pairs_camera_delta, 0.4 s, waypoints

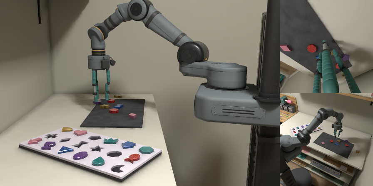R -188 21 1383, 0 98 19, -100 2 -6, 50. Base. Camera 1197, 0 -98 -20

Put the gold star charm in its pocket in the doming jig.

position x=+12 y=-1 z=+55 rotation rx=+0.1 ry=+4.7 rz=+1.0 | base forward=+0 left=+0 turn_left=+0.0
